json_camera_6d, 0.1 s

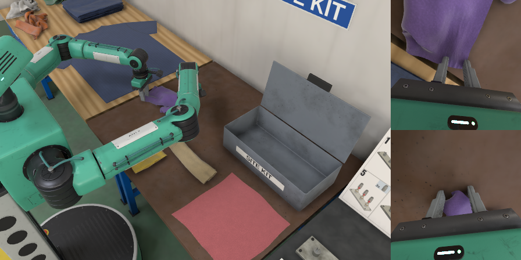R -24 -99 1496, 2 70 71, -65 55 -52, 46. L -240 -162 1562, 3 70 71, -38 67 -64, 29. Base. Camera 1012, -2 -70 -71
{"right": {"position": [-0.024, -0.099, 1.496], "rotation": [0.759, 0.455, -0.466, -0.651, 0.552, -0.521], "gripper": 0.046}, "left": {"position": [-0.240, -0.162, 1.562], "rotation": [0.926, 0.250, -0.284, -0.377, 0.671, -0.639], "gripper": 0.029}, "base": [0.000, 0.000, 0.000]}

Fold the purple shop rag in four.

{"right": {"position": [-0.024, -0.096, 1.499], "rotation": [0.758, 0.455, -0.467, -0.652, 0.550, -0.522], "gripper": 0.039}, "left": {"position": [-0.240, -0.160, 1.565], "rotation": [0.926, 0.256, -0.278, -0.377, 0.670, -0.640], "gripper": 0.026}, "base": [0.000, 0.000, 0.000]}
